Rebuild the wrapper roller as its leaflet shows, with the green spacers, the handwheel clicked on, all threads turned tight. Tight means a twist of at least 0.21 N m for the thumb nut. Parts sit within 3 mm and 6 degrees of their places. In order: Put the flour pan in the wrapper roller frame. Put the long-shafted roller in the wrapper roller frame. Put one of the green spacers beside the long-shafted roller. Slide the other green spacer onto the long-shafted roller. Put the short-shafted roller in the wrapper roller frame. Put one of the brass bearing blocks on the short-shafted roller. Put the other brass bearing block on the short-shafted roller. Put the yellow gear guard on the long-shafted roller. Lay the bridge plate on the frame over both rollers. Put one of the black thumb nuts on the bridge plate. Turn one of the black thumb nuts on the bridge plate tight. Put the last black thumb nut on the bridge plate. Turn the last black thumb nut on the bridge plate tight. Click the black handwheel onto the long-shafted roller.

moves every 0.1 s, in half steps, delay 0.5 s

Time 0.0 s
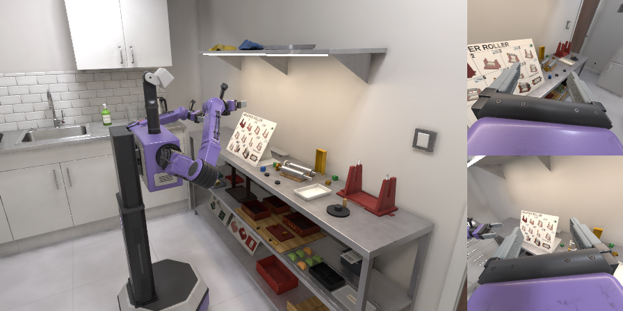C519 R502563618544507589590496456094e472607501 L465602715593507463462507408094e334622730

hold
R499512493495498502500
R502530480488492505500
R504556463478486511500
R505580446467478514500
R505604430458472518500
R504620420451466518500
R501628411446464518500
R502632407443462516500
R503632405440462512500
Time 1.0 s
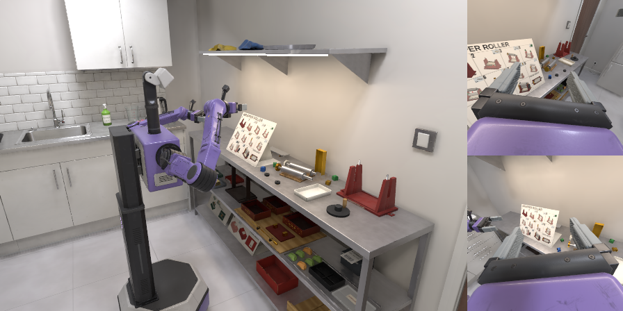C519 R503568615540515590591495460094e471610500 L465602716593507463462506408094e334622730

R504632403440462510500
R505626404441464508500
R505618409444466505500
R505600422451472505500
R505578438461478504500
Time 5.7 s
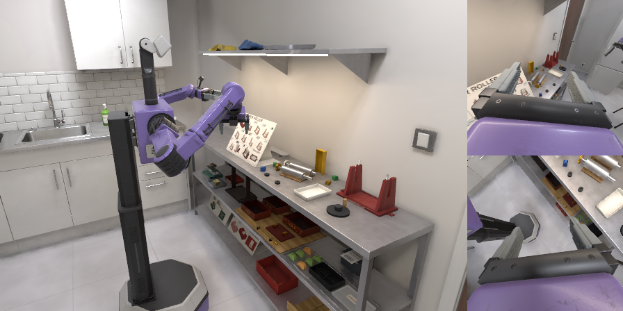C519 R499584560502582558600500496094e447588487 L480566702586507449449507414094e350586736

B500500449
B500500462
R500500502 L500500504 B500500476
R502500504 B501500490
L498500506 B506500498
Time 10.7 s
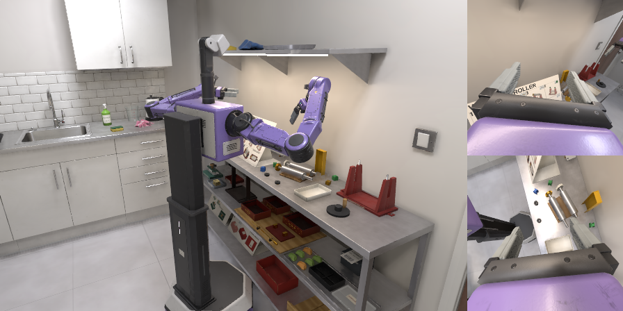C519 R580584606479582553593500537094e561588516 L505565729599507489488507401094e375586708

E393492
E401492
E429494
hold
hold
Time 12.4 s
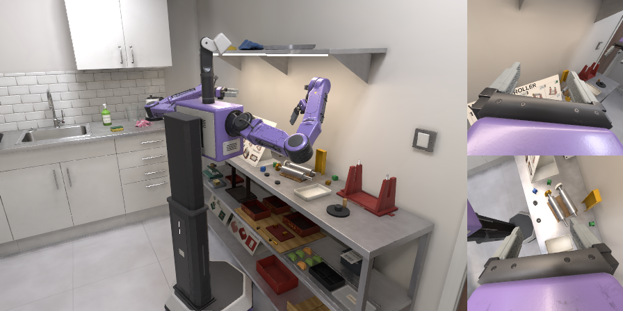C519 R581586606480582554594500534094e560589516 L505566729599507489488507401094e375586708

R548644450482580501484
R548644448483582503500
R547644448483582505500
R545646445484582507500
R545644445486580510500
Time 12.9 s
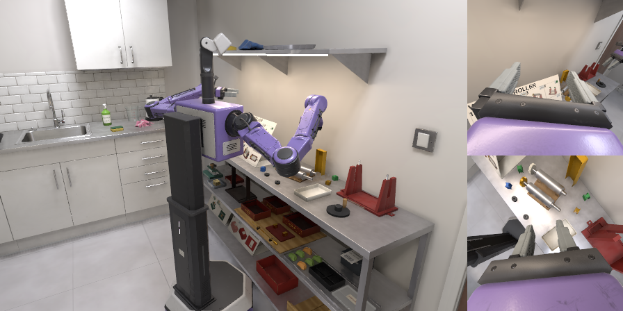C519 R589608599502586550600501494035e549600510 L505565729599507489488507401094e375586708

R542638449486576510500
R538628452488570508500
R530604461491558506500
R522580470493546505500
R514548482495528503500
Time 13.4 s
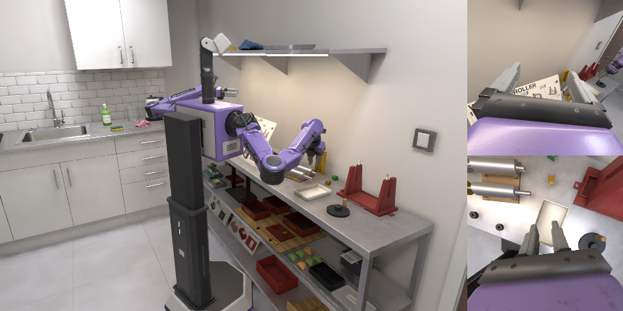C519 R598636589522592533581501442028e536606507 L505565729599507489488507401094e375586708

hold
hold
R500502498
hold
hold
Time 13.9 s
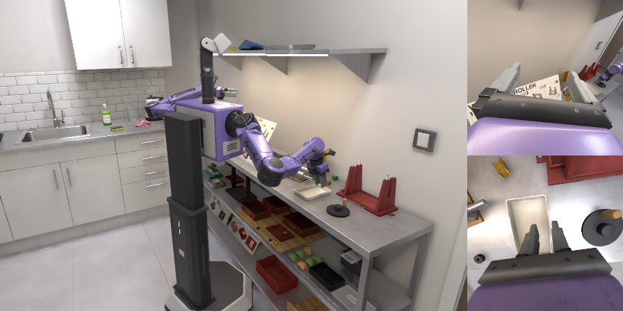C519 R604657581527595518553501415028e535608508 L505566729599507489488507401094e375586708

R504516501
R507534503500502500500
R509548504
R509552504
R507548503
R506542503
R502528502
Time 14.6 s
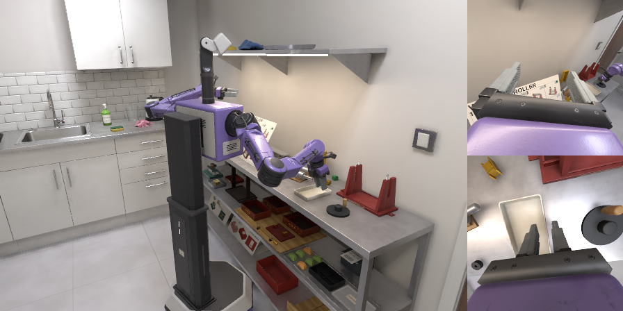C519 R605661580527595515547500412028e535609508 L505565729599507489488507401094e375586708

hold
hold
hold
hold
R500500500500500500472
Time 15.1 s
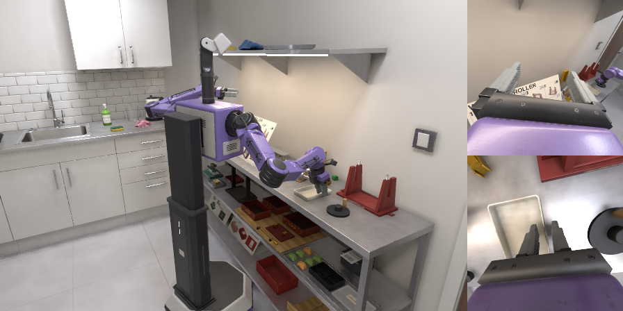C519 R607670581527595514546500411028e537610509 L505565729599507489488507401094e375586708

hold
hold
hold
R500492500e500504502
R500476500
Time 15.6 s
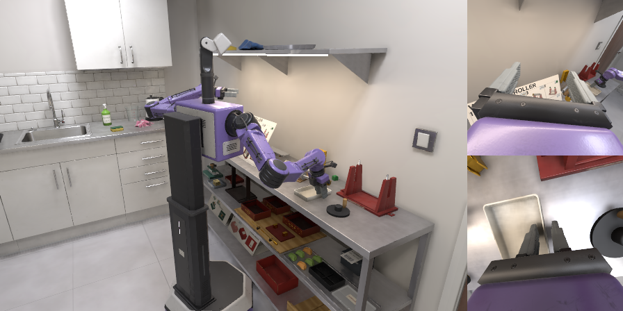C519 R607672581528595514546500411028e537611510 L505565729599507489488507401094e375586708

R500462500
R500456500
R500462500
hold
hold
hold
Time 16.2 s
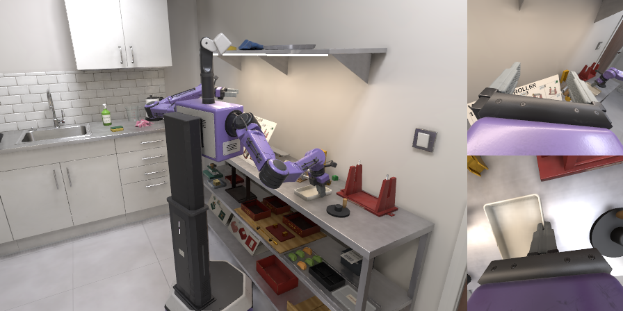C519 R607671581528595514546500411002e537611510 L505566729599507489488507401094e375586708

hold
R505478497500506500500
R511454494500512500500
R521420488500522500500
R527394485500530500500
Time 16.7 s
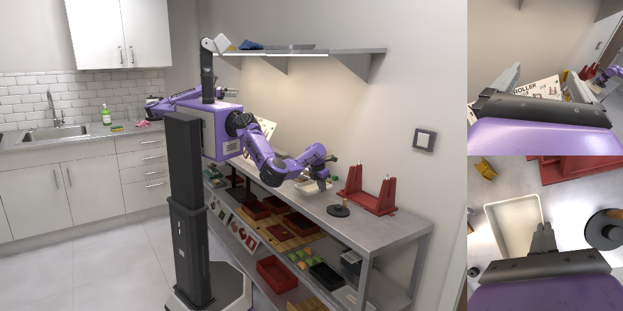C519 R607664581528595514546500411002e537610509 L505565729599507489488507401094e375586708

R534370480500536500500
R539356479500540500500
R541350477500544502500
R544350474500548502500
R551362469500556500500
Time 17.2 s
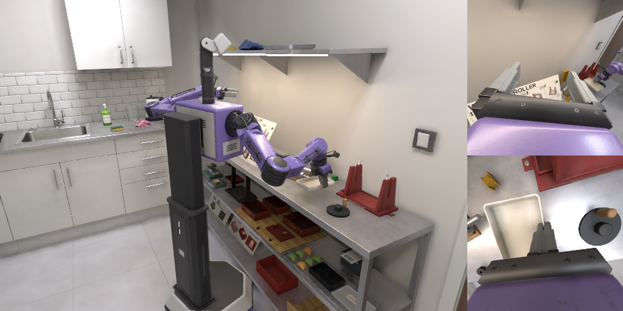C519 R609657580529595512540500408002e539608509 L505565729599507489488507401094e375586708

R560382464500566500500
R569420460500574500500
R571456458500580500500
R573484457500582500500
R574498455498582498500
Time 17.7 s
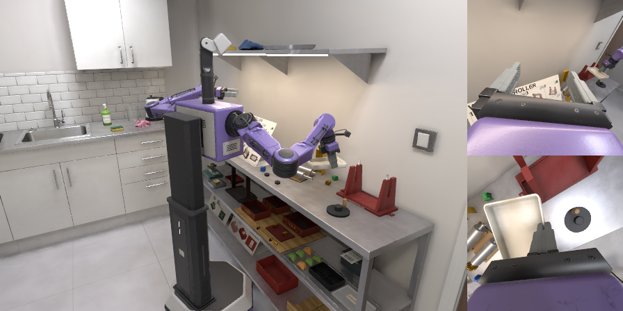C519 R617629575530595504512500401002e547601510 L505565729599507489488507401094e375586708

R574508453498582498500
R572518455498582498500
R567524458500578498500
R560526461500570498500
R549524467500558498500
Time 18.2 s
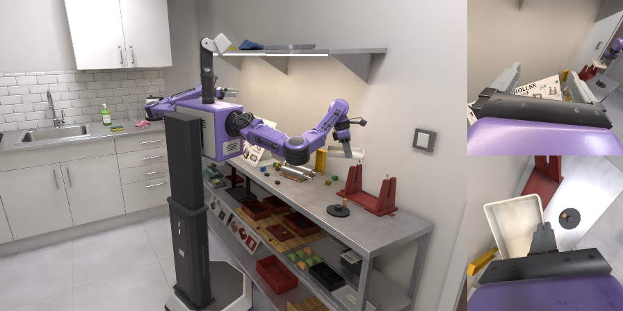C519 R630616567528595489461500408002e559590515 L505565729599507489488507401094e375586708

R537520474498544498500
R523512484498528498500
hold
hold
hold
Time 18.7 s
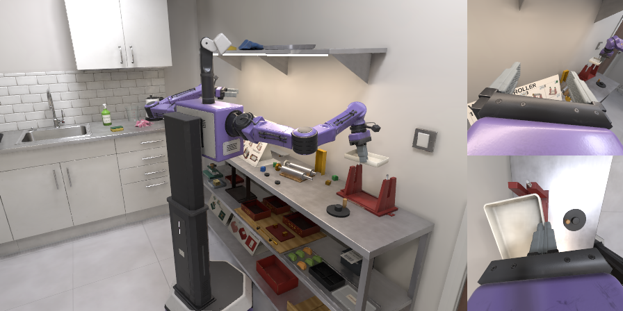C519 R643620558518595476420500440002e567583521 L505566729599507489488507401094e375586708

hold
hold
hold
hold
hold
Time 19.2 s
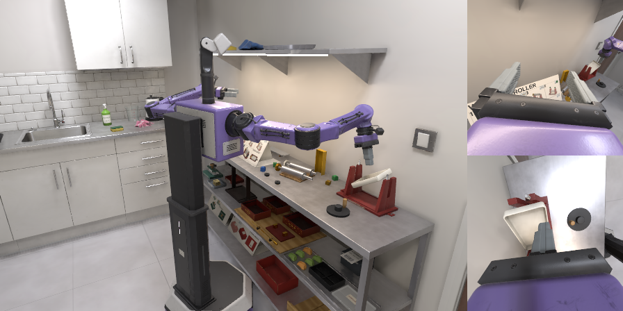C519 R647622556515595472411500454000e570579524 L505566729599507489488507401094e375586708

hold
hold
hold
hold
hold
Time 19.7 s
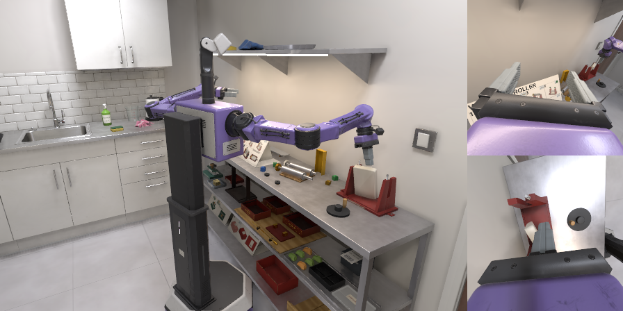C519 R647622556515595472411500454000e570579524 L505565729599507489488507401094e375586708

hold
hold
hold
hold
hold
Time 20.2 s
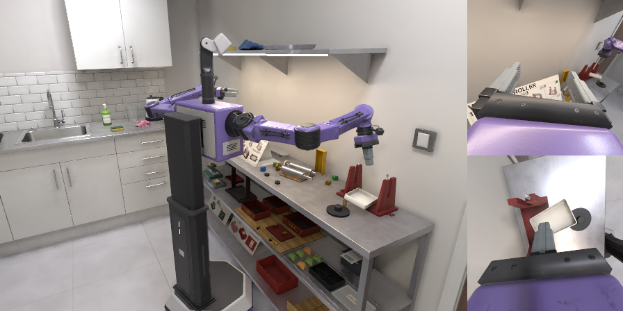C519 R647622556515595472411500453000e570579524 L505565729599507489488507401094e375586708

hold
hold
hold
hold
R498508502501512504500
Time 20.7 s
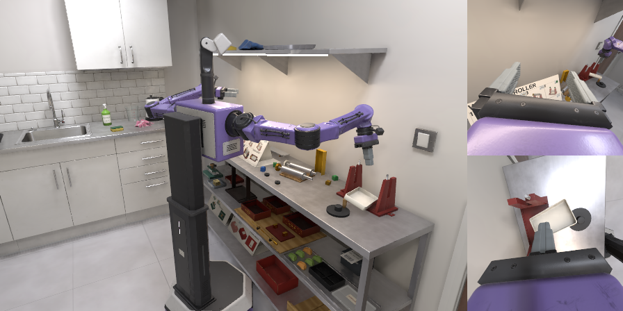C519 R647622556515595472411500453000e570579524 L505565729599507489488507401094e375586708

R493518503500526508500
R487532506501546514500
R484542509503560519517
R482550511504572523500
R481554515507578526516
R479558516509582526500
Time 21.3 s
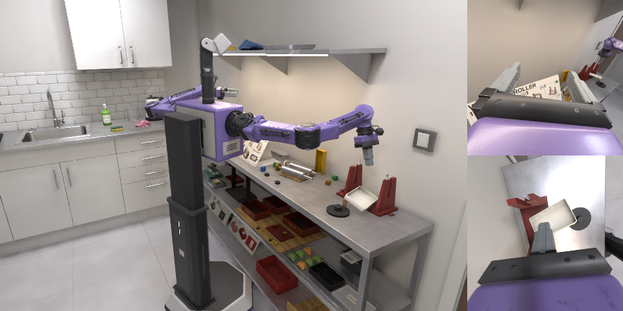C519 R647623556513595472410500456000e570579524 L505565729599507489488507401094e375586708

R480558519512584525500
R482558521516584521500
R484556521519584520500
R486552522519580518500
R488548520519576516500
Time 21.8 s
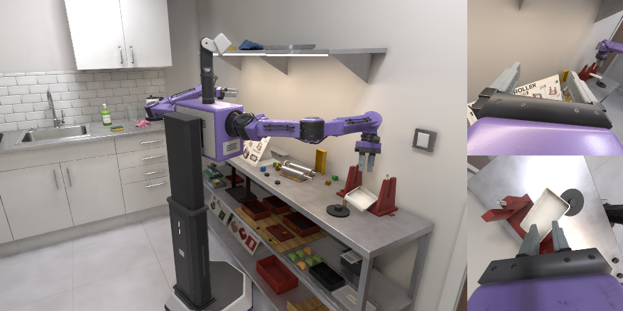C519 R644632558487596475401486498029e575575532 L505566729599507489488507401094e375586708

R490540519516562511500
R493532513513548508500
R497520507509530504500
hold
R500502502
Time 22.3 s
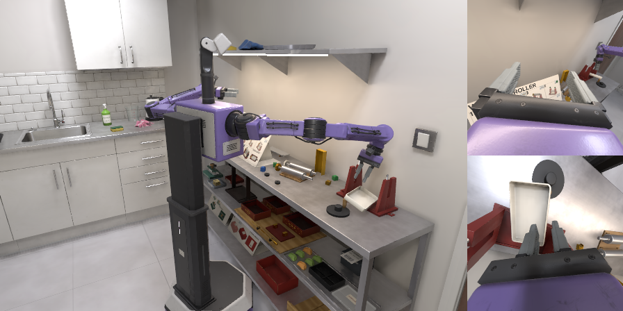C519 R640643562465594499418470549029e580577539 L505566729599507489488507401094e375586708

hold
hold
hold
R495516503
R491532504498500500500
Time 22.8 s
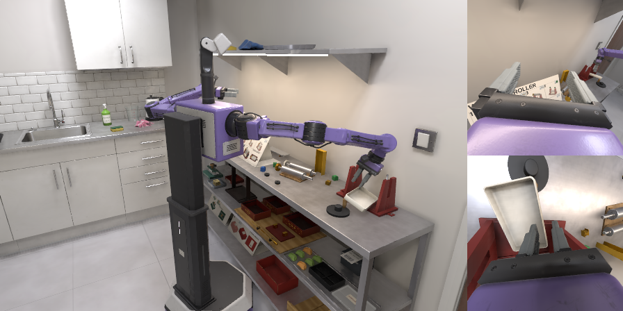C519 R639648564463592516435462566029e579580539 L505565729599507489488507401094e375586708

R489544506
R489548506
R489546504
R491540504
R493528503
hold
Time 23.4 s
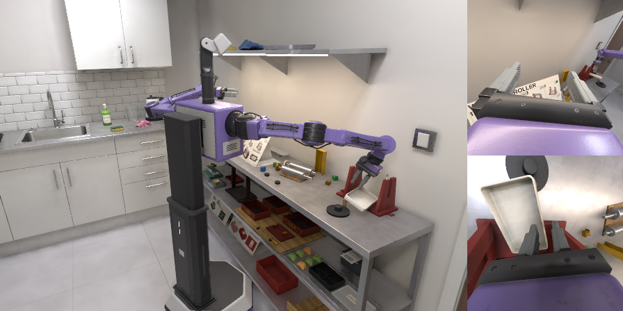C519 R638651565463592516435462566029e579581538 L505565729599507489488507401094e375586708

hold
hold
hold
R500500500500500500472
hold
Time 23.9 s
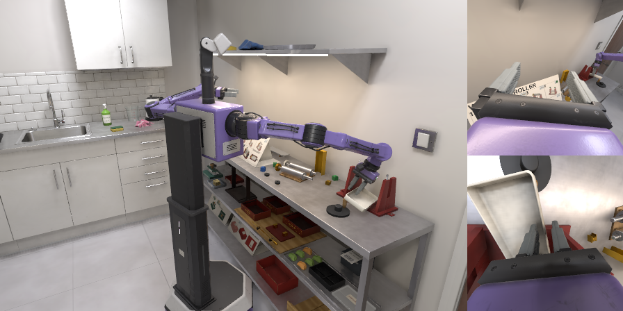C519 R637659565463592515435463566029e579583538 L505565729599507489488507401094e375586708

hold
hold
R500490500
R500476500
R500462500
R500456500
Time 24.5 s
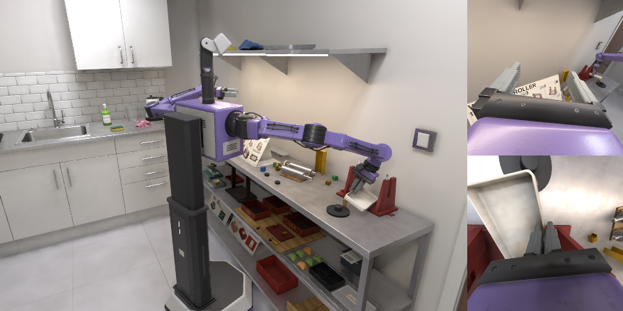C519 R637659565463592515435463566002e579583538 L505565729599507489488507401094e375586708

R498462500
R500476500
R500488500
hold
hold
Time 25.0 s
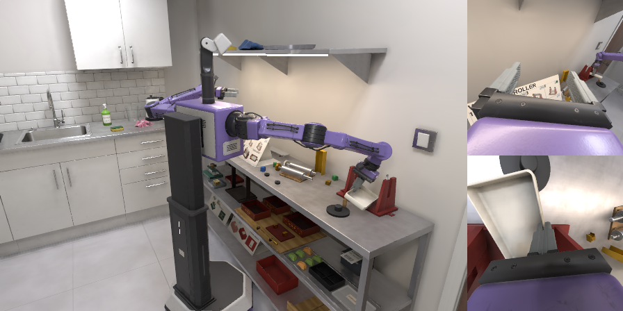C519 R637657566463592515435463566002e579582538 L505565729599507489488507401094e375586708

hold
R494482499492502490500
R490460498485502481500
R484428499476502467500
R480400496470500456500
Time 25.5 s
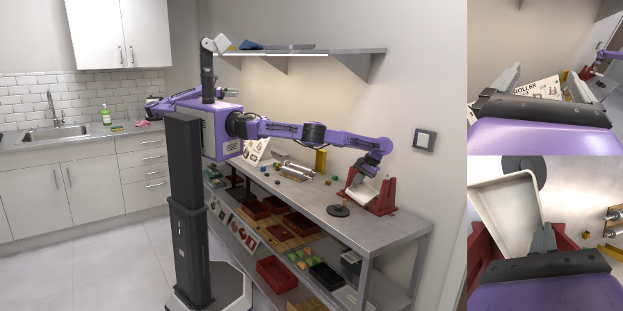C519 R637652565463592515435463566002e578581536 L505565729599507489488507401094e375586708

R481374494472490454500
R483362491477476461500
R492376490486456475500
R500402488492438486500
R508436487497426495500
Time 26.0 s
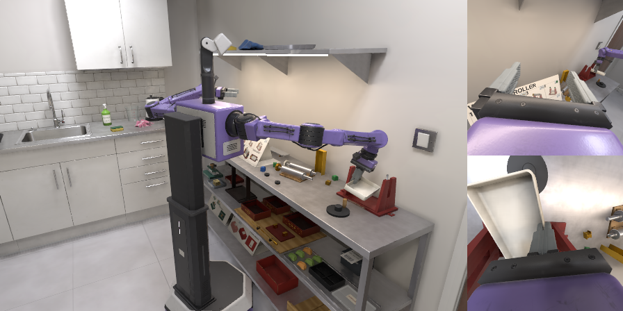C519 R635645565474596507432476570002e574580530 L505566729599507488488507401094e375586708

R512462488498420500500
R514480488498418500500
R516492491498418500500
R520498494500418500500
R525506495500418500500
